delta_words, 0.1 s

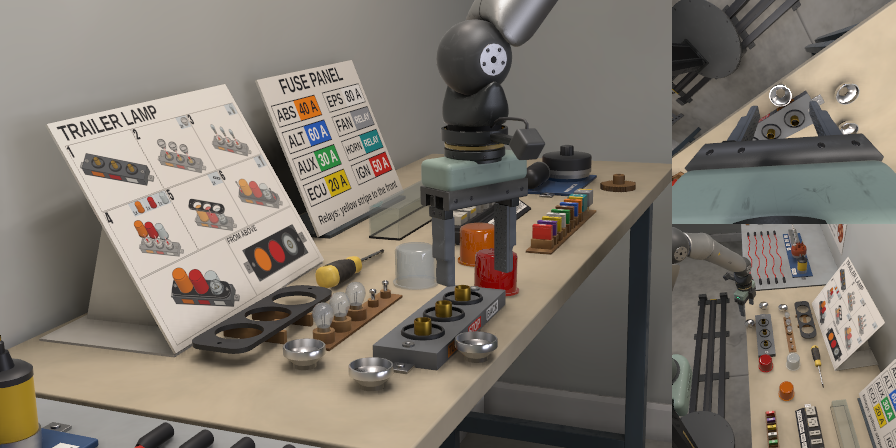R 138 316 1120, 0 100 0, -82 0 -57, 72. Camera 425, -1 23 97, 100 4 0

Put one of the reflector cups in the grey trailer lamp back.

R down 1 cw 4
